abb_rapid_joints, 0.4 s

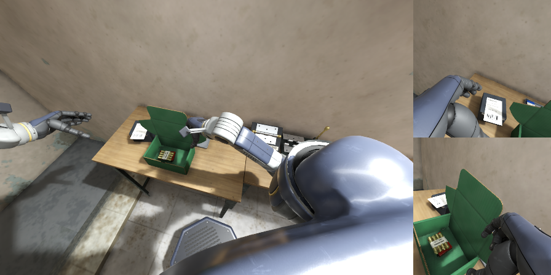R joints 57 39 -77 131 23 -88 55, 436 -115 236, 16 31 -94, 99 -10 13, 39, tips 15 9 124, 15 84 125, 6 43 74, -10 40 66, -22 39 59. L joints 54 65 -60 72 93 -63 19, 619 229 293, -1 -75 -67, -100 0 0, 96, tips 15 12 123, 21 -106 124, 4 -106 125, -13 -107 122, -28 -104 102. Torso joints 653. Base. Camera 101 -31 686, 54 -26 -80, -43 -90 0
T_ROB_R: MoveAbsJ [56.8,39.1,-76.8,130.6,23.2,-87.5,55.4], vmax, fine, tool0;
T_ROB_R: g_MoveTo 39.4;
T_ROB_R: Set_thumb [15.3,9.2,124.4];
T_ROB_R: Set_index [15.2,83.8,125.4];
T_ROB_R: Set_middle [6.2,43.3,74.0];
T_ROB_R: Set_ring [-10.1,40.5,66.3];
T_ROB_R: Set_little [-21.6,38.8,59.5];
T_ROB_L: MoveAbsJ [53.8,65.4,-59.6,71.9,92.5,-62.7,19.1], vmax, fine, tool0;
T_ROB_L: g_MoveTo 96.0;
T_ROB_L: Set_thumb [15.0,12.0,123.1];
T_ROB_L: Set_index [21.1,-105.7,124.2];
T_ROB_L: Set_middle [4.0,-106.2,125.3];
T_ROB_L: Set_ring [-12.5,-106.9,121.5];
T_ROB_L: Set_little [-28.1,-104.4,102.2];
Set_torso [652.7];
Set_base [0.0,0.0,0.0];

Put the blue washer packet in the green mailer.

T_ROB_R: MoveAbsJ [68.8,47.3,-72.6,122.3,46.8,-76.2,27.1], vmax, fine, tool0;
T_ROB_R: Set_thumb [15.4,9.3,124.4];
T_ROB_R: Set_index [15.2,83.8,125.3];
T_ROB_R: Set_middle [6.2,43.3,74.1];
T_ROB_R: Set_ring [-10.1,40.8,65.8];
T_ROB_R: Set_little [-21.4,38.8,59.5];
T_ROB_L: MoveAbsJ [53.8,65.3,-59.6,71.7,92.5,-62.7,19.0], vmax, fine, tool0;
